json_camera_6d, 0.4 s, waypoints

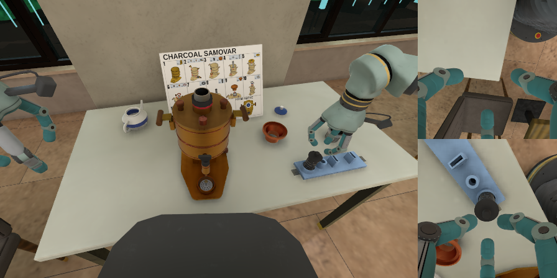R 347 16 563, 0 67 74, -79 45 -42, 29, tips 0 -23 147, 20 11 146, -20 12 146. L -316 25 329, 0 68 74, 76 48 -43, 66, tips 0 41 147, 36 -21 147, -35 -21 147. Base. Camera 571, 0 -67 -74
{"right": {"position": [0.347, 0.016, 0.563], "rotation": [0.615, 0.584, -0.530, -0.789, 0.452, -0.417], "gripper": 0.029, "thumb": [0.000, -0.023, 0.147], "index": [0.020, 0.011, 0.146], "middle": [-0.020, 0.012, 0.146]}, "left": {"position": [-0.316, 0.025, 0.329], "rotation": [0.644, -0.561, 0.519, 0.765, 0.477, -0.433], "gripper": 0.066, "thumb": [0.000, 0.041, 0.147], "index": [0.036, -0.021, 0.147], "middle": [-0.035, -0.021, 0.147]}, "base": [0.000, 0.000, 0.000]}

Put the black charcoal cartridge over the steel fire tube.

{"right": {"position": [0.347, 0.036, 0.586], "rotation": [0.615, 0.584, -0.530, -0.789, 0.451, -0.417], "gripper": 0.029, "thumb": [0.000, -0.023, 0.147], "index": [0.019, 0.011, 0.147], "middle": [-0.020, 0.012, 0.146]}, "left": {"position": [-0.315, 0.025, 0.331], "rotation": [0.644, -0.562, 0.519, 0.765, 0.477, -0.433], "gripper": 0.066, "thumb": [0.000, 0.041, 0.147], "index": [0.036, -0.021, 0.147], "middle": [-0.035, -0.021, 0.147]}, "base": [0.000, 0.000, 0.000]}
